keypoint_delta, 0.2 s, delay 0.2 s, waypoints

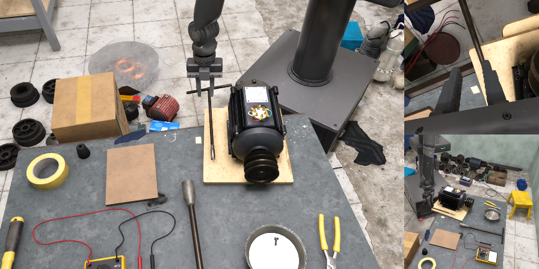R 0 779 804, 2 99 -13, 100 -2 -4, 30. Camera 871, -1 78 62, 100 1 0

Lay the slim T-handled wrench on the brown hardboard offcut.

R504506493495499511495502512
